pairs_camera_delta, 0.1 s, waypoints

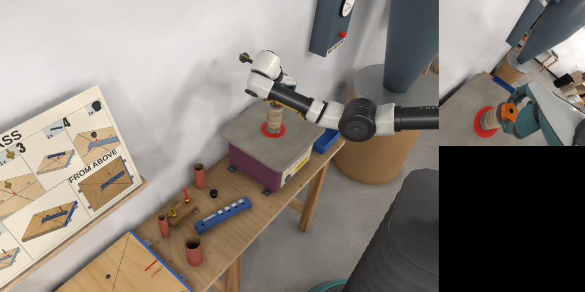R 203 -166 1221, 2 70 71, 70 -52 49, 35, tips 15 21 125, 24 72 126, 6 71 126, -10 40 66, -21 39 59. Base. Camera 1099, -2 -70 -72

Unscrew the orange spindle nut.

position x=+0 y=+0 z=+0 rotation rx=-0.3 ry=-4.7 rz=-4.8 grip=-17 thumb thumb_x=+3 thumb_y=+29 thumb_z=-9 index index_x=-2 index_y=-14 index_z=-4 middle middle_x=-1 middle_y=-12 middle_z=-5 ring ring_x=+0 ring_y=+0 ring_z=-3 little little_x=+0 little_y=+0 little_z=-3 | base forward=+0 left=+0 turn_left=+0.0
